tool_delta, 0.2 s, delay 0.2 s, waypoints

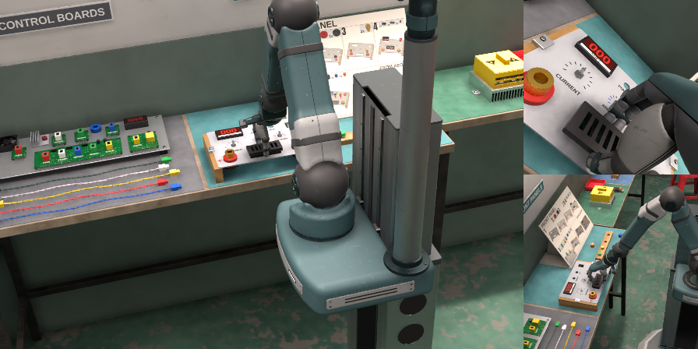R -62 1048 1686, 0 100 0, -24 0 97, 37, tips 14 20 124, 21 72 125, 4 72 125. Base. Camera 1117, -4 56 83, 100 6 0

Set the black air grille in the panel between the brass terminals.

R500500504500500500486t502520495i500488497m500493498 B500500500
